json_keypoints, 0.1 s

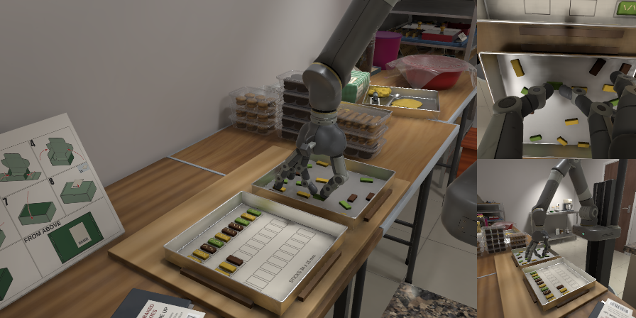R 477 55 63, -1 0 -100, 99 13 -1, 8, tips 0 -17 175, 30 97 175, 0 14 177, -30 97 175. Camera -60 897 608, 63 -65 -43, -72 -69 -1
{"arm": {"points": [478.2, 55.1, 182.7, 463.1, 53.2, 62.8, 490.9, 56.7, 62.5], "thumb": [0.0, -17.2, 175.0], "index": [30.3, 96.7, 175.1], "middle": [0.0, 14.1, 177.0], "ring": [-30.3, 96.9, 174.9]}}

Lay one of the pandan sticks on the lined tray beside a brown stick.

{"arm": {"points": [477.4, 61.0, 195.5, 466.3, 59.5, 75.6, 486.1, 62.1, 75.5], "thumb": [0.0, -13.3, 173.7], "index": [30.3, 94.2, 176.3], "middle": [0.0, 8.6, 175.0], "ring": [-30.3, 94.4, 176.1]}}
